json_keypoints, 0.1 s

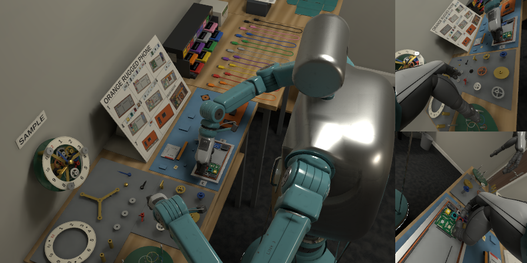R 404 -14 14, 0 0 -100, 3 100 0, 3, tips 19 33 106, 18 58 108, 7 44 65. L 422 302 149, 0 0 -100, -77 64 0, 96, tips 15 12 123, 21 -106 124, 4 -106 125. Base. Camera 88 891 1253, 24 -64 -73, -94 -34 -1
{"right": {"points": [403.2, -13.9, 133.8, 403.1, -25.4, 13.8, 403.9, -2.5, 13.8], "thumb": [18.6, 33.4, 106.4], "index": [18.5, 58.2, 108.4], "middle": [6.6, 44.4, 65.0]}, "left": {"points": [422.6, 302.1, 269.5, 377.6, 339.4, 149.7, 466.7, 265.1, 149.3], "thumb": [15.2, 12.0, 123.1], "index": [21.2, -105.7, 124.2], "middle": [4.1, -106.2, 125.3]}, "base": [0.0, 0.0, 0.000]}

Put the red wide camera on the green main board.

{"right": {"points": [403.2, -14.1, 133.9, 403.1, -26.2, 13.9, 403.9, -1.9, 13.9], "thumb": [18.6, 32.4, 106.4], "index": [18.6, 59.7, 108.4], "middle": [6.6, 44.5, 64.9]}, "left": {"points": [422.5, 301.8, 269.5, 377.5, 339.1, 149.7, 466.6, 264.8, 149.3]}, "base": [-0.1, -0.1, 0.000]}
